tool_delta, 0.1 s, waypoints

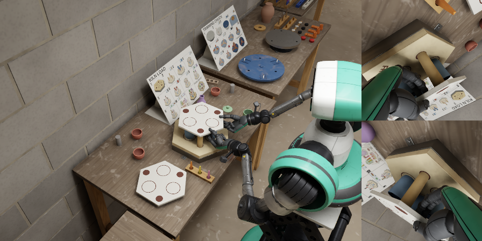R 193 1168 1254, -95 -31 4, -31 95 5, 9, tips 16 36 124, 23 60 124, 7 60 124, -10 43 56, -22 42 51. L 134 1166 1160, -57 -33 75, 19 -94 -27, 9, tips 15 -38 124, 23 -62 125, 6 -63 124, -10 -43 56, -22 -42 51. Base. Camera 1322, -1 68 73, 100 1 0

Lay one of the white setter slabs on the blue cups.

R500500500500500500501t500500499i499501500m501502500r500500500l501499501 L500500499500500500501t500500499i499499500m500498500r500501500l501500500 B500500500
